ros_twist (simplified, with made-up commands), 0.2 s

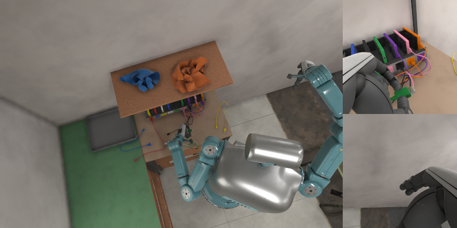R 473 -23 654, 0 0 -100, 100 0 0, 96, tips 15 -12 123, 21 106 124, 4 106 125. L 156 409 167, 29 -42 -86, -82 -57 1, 4, tips 18 -33 106, 18 -59 108, 6 -45 63. Base. Camera -202 248 1653, 27 21 -94, 39 -92 -9

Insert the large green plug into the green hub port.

right_twist: {linear: {x: 0.000, y: 0.000, z: 0.000}, angular: {x: 0.00, y: 0.00, z: 0.00}}
right_gripper: {position: 0.096}
right_thumb: {thumb_x: 0.000, thumb_y: 0.000, thumb_z: 0.000}
right_index: {index_x: 0.000, index_y: 0.000, index_z: 0.000}
right_middle: {middle_x: 0.000, middle_y: 0.000, middle_z: 0.000}
left_twist: {linear: {x: 0.015, y: 0.122, z: -0.036}, angular: {x: 0.02, y: 0.01, z: 1.17}}
left_gripper: {position: 0.000}
left_thumb: {thumb_x: -0.003, thumb_y: -0.006, thumb_z: -0.003}
left_index: {index_x: 0.004, index_y: 0.008, index_z: -0.008}
left_middle: {middle_x: 0.000, middle_y: 0.000, middle_z: 0.000}
cmd_vel: {linear: {x: 0.000, y: 0.000}, angular: {z: 0.00}}
